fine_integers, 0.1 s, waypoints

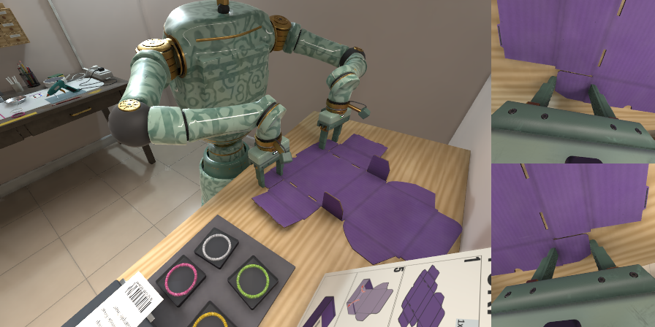R 465 -124 14, 1 6 -100, -1 -100 -6, 62. L 468 149 14, 0 -5 -100, -1 -100 5, 62. Base. Camera 830 -463 475, -64 44 -63, 61 79 -7
46538,-12411,1426,-30854,96,-111,6170,46818,14936,1424,30913,-116,21,6218,0,0,0

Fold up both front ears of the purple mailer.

46446,-11729,1233,-30739,71,-90,5973,46913,14310,1244,30807,-154,15,6035,16,50,-4
